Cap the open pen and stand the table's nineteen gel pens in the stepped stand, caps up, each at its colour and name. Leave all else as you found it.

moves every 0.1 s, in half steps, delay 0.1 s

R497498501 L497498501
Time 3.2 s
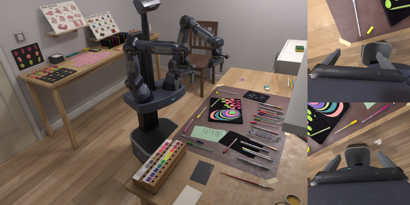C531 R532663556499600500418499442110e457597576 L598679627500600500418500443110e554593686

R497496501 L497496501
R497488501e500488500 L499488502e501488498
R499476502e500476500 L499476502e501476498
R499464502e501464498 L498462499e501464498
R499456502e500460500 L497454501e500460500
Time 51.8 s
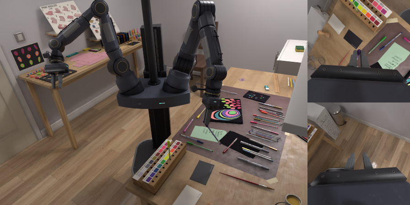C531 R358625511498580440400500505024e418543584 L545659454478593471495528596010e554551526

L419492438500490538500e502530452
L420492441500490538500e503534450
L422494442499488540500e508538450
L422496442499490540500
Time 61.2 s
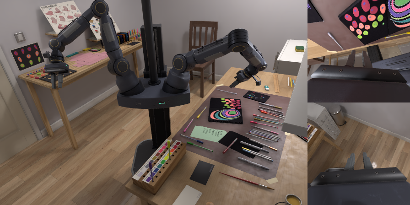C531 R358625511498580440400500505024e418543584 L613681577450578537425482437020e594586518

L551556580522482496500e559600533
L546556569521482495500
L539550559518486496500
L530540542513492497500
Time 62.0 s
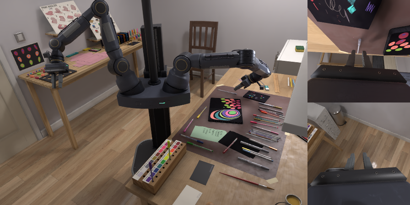C531 R359625511497580440400500505024e418542584 L628698600444570544438500421020e611616530

hold
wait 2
L498498499
L496498498
hold
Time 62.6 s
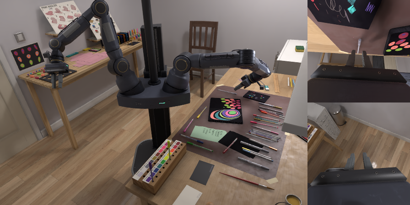C531 R359625511497580440400500505024e418542584 L628698600444571544438500422020e611615530

hold
hold
L496512503500500500494
L495526506
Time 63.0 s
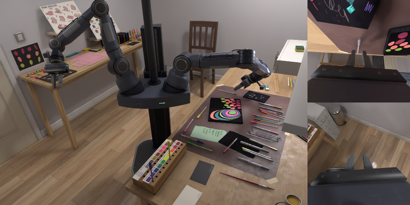C531 R359625511497580440400500505024e418542584 L628698600444571544438500422020e611615530

L494534508
L495532506
L496526503
L497520501
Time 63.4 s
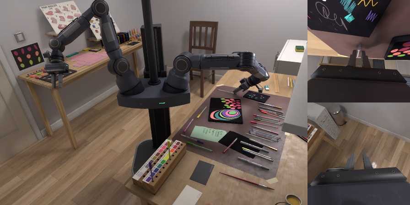C531 R359625511497580440400500505024e418542584 L627704601444570544438500422014e612619531

L497512501
hold
hold
L500498500500500500486
hold
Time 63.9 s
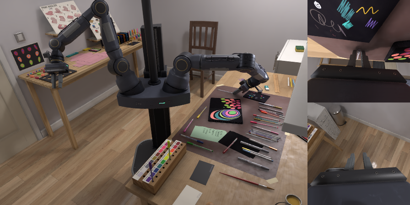C531 R359625511497580440400500505024e418542584 L626708601444570544438500422014e612621531

hold
hold
hold
hold
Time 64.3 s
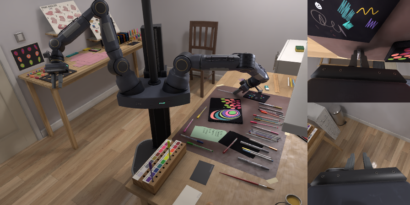C531 R359625511497580440400500505024e418542584 L627707601444570544438500422008e612621531

hold
L499488502
L499476502
L498460499
L498452499e492468489
L498466499e494482490
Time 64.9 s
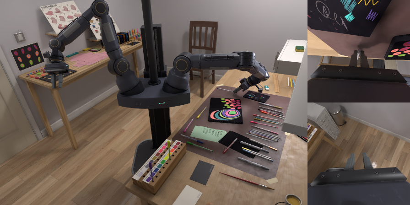C531 R359625511497580440400500505024e418542584 L627703601444570544438500422008e612618531

hold
L499498502
hold
hold
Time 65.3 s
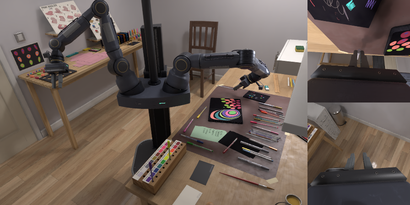C531 R359625511497580440400500505024e418543584 L627699601444570544438500422008e611616530

hold
L486476484490506502500
L471450465482512504500
L458430447477516506500
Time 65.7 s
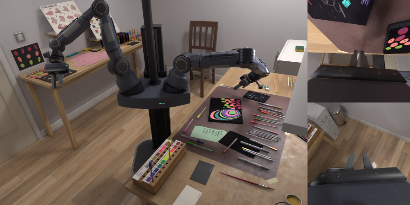C531 R359625511497580440400500505024e418543584 L626698600444571543437498422008e611614529

L452424437473518509500
L450422427470520509500
L447426423469522511500e439396482
L446434418469520511500e435406487
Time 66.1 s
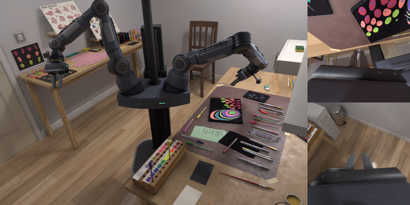C531 R359625511497580440400500505024e418543584 L615681585446577536427479436008e601591524

L444440412469520511500
L443448410469520511500
L440454406468520510500
L437462404469520509500
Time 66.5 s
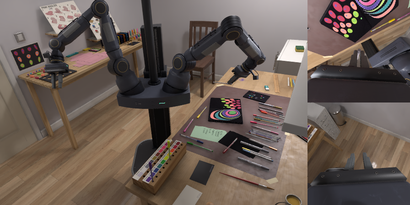C531 R358625511497580440400500505024e418542584 L604669566446580526420460454008e587572523

L439472405470520509500
L437480400470520509500e450454523
L435486399469520511500e457464523
L433488403469520511500e465470525
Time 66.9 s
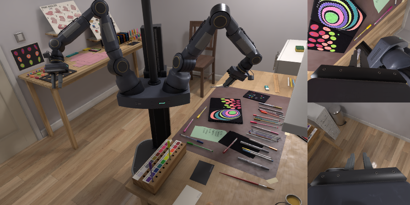C531 R358625511497580440400500505024e418543584 L591664545444581517418448477008e574558529

L432492404469520509500e473476522
L430494401469520509500
L431494403469520509500
L430494405468520510500
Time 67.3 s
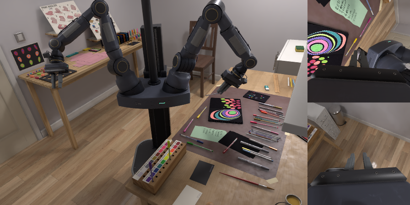C531 R358625511497580440400500505024e418542584 L576662525440580508420440502008e567553533

L428494404468520510500
L427494406470520509500
L426494408469520509500
L423494409468520510500
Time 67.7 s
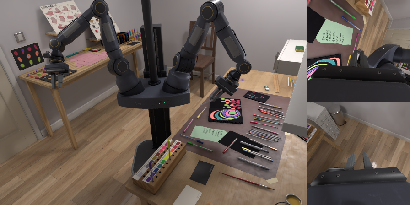C531 R358625511497580440400500505024e418542584 L561661505436576501426438527008e565551533

L422494410468520510500
L422494412469520509500
L419494413469520509500e485512463
L418494415468520510500e484514458
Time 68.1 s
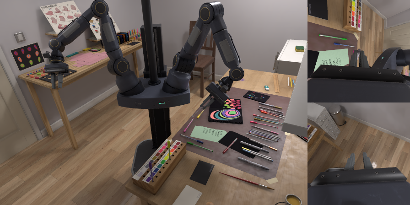C531 R358625511497580440400500505024e418542584 L544659486430571494437442552008e563553529

L420494416468520510500
L418494415469520509500
L419494418469518509500
L415492416468518510500
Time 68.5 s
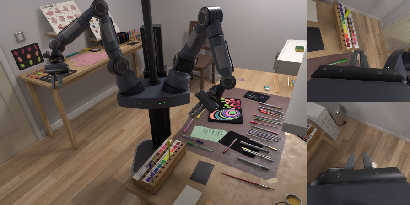C531 R358625511497580440400500505024e418542584 L527658468424565490450452572008e560556520

L417494417469520509500
L417494417469520509500
L415496416468520510500
L417500417469520511500e472546441
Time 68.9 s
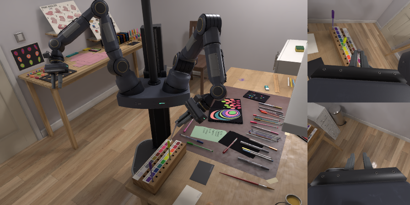C531 R358625511497580440400500505024e418542584 L511657453419558489463465586008e557562509

L419506418470520509500
L419514418469518509500
L423524418469518509500
L432534422470518509500
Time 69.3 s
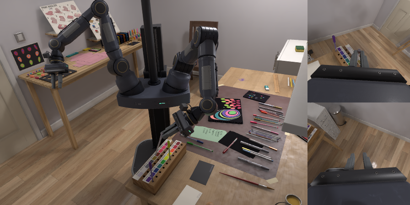C531 R358625511497580440400500505024e418543584 L491658434413549490480485597008e551573497

L443538432476516508500
L462532451482508504500
L477522470490504502500
L490514484
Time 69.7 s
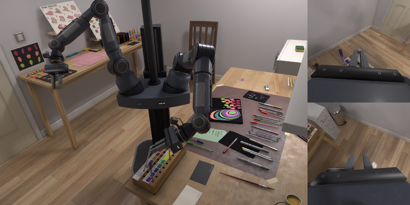C531 R358625511498580440400500505024e418543584 L481665422410544492490498599008e546588486

L496508491497500501500
L500504496
hold
hold
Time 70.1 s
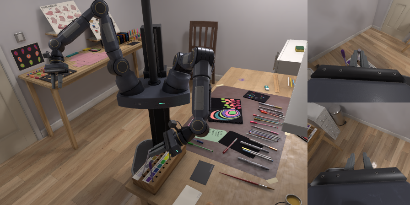C531 R358625511498580440400500505024e419543584 L479667420410543491490501600008e545592484

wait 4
L503500504
hold
hold
hold
L504502500502500501500
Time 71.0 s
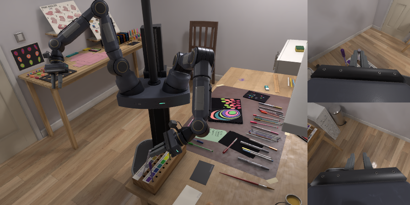C531 R358625511498580440400500505024e418543584 L480667420410543491490501600008e545592484

L507508499
L512510499
L509508500
L504504502499502497500
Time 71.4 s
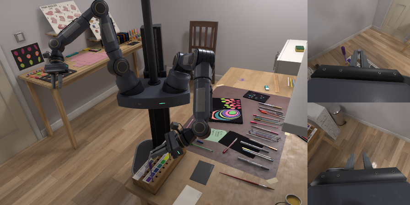C531 R358625511498580440400500505024e418543584 L481669419410543491490500600008e545593484

L495504502500502496500
L487500500502500488500
L479500501502498479500e457474505
L470500501501500471500e440470507
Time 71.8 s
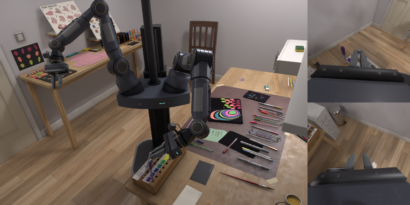C531 R358625511497580440400500505024e418543584 L479670419413548492491500600008e543593484

L467502499503500468500
L468508497502500470500
L471512499502500474500
L482518500501500480500
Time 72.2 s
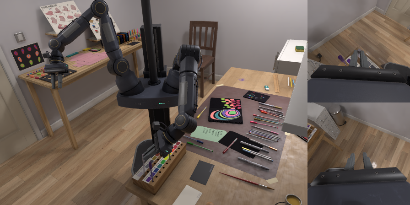C531 R358625511498580440400500505024e418542584 L472671418425566493491500600008e531587485

L490518502501500489500
L496516503500500496500
hold
hold
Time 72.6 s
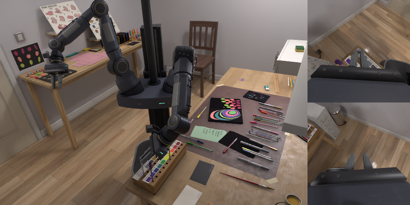C531 R358625511498580440400500505024e418543584 L470675418430571494491500600008e525588485

L502498501
hold
hold
L501498503500500500512
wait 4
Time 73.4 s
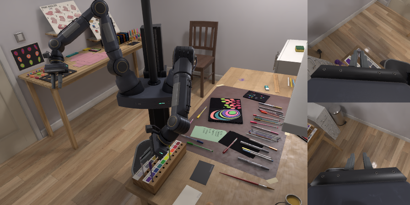C531 R358625511498580440400500505024e418542584 L470675418430571494491500600013e525588485

hold
L506496501
L525480504
L551462506
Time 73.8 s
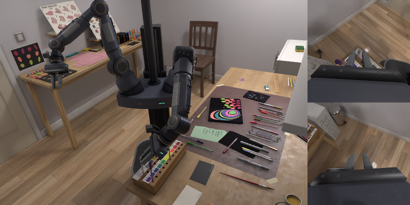C531 R358625511498580440400500505024e418542584 L471674418430571494491500600020e525588485

L572444508
L587436511500502496500
L591438516498504490500e527452530
L596444523496506487500e526450533
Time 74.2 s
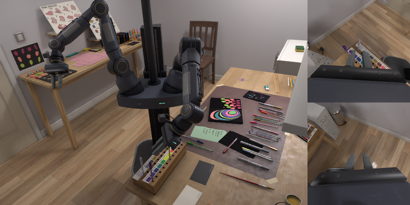C531 R358625511498580440400500505024e418542584 L486663420432573494492501600020e533580489

L599460535495506484500e528452537
L602478546496506482500e532454539
L601496557496508482500e530458538
L598508562495508479500
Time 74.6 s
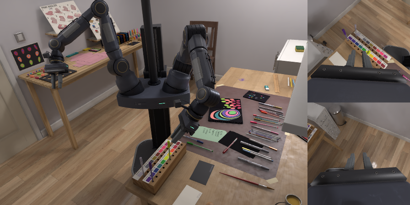C531 R358625511498580440400500505024e418543584 L504656426439579494495504600020e539570498

L597518566495508479500
L597518568494510477500
L597518568493510474500
L594516567493510474500
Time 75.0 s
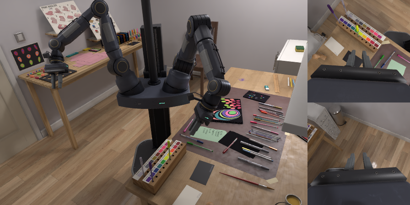C531 R358625511498580440400500505024e418542584 L527659441453588493504509600020e545561506

L597518568492510471500e510472541
L600518568493512469500
L596516567491512469500
L597516566492512467500
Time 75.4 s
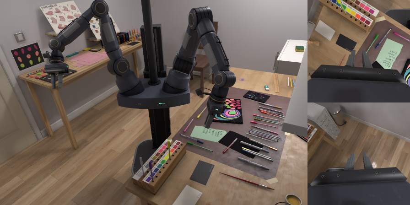C531 R358625511498580440400500505024e418543584 L548663455471595491514513598020e548555515

L597516568492512464500
L595518565491512466500
L595522565490514463500e502486530
L592526561490514463500e499490520
